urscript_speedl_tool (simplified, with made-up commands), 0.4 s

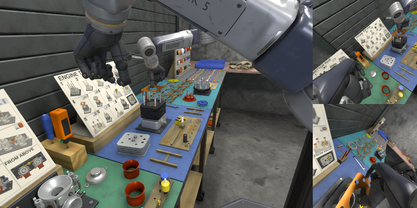R -18 259 887, 2 100 0, 31 -1 95, 20, tips 16 23 107, 17 70 108, 7 45 63, -10 42 56, -22 41 51. L -89 102 364, 12 98 13, 71 0 -70, 8, tips 17 -30 106, 18 -63 108, 7 -43 74, -10 -40 66, -21 -39 59. Base. Camera 457, -1 37 93, 100 4 0

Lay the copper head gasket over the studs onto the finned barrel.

right: speedl(in_tool([0.002, 0.000, 0.027, 0.00, 0.00, 0.00]), a=5)
right: rq_move(242)
right: set_thumb([0.000, 0.000, 0.000])
right: set_index([0.000, 0.000, 0.000])
right: set_middle([0.000, 0.000, 0.000])
right: set_ring([0.000, 0.000, 0.000])
right: set_little([0.000, 0.000, 0.000])
left: speedl(in_tool([0.000, 0.000, 0.000, 0.00, 0.00, 0.00]), a=5)
left: rq_move(234)
left: set_thumb([0.000, 0.000, 0.000])
left: set_index([0.000, 0.000, 0.000])
left: set_middle([0.000, 0.000, 0.000])
left: set_ring([0.000, 0.000, 0.000])
left: set_little([0.000, 0.000, 0.000])
set_base([0.000, 0.000, 0.000])
